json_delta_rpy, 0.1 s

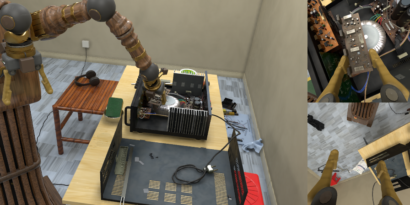R 429 37 339, 0 0 -100, 0 100 0, 100. L 340 589 107, -27 45 -85, 86 50 0, 53. Camera 1181 -154 760, -65 56 -51, 62 78 7

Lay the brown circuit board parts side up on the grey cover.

{"left": {"position": {"x": 3.0, "y": -3.6, "z": 14.2}, "grip": 0.48}}
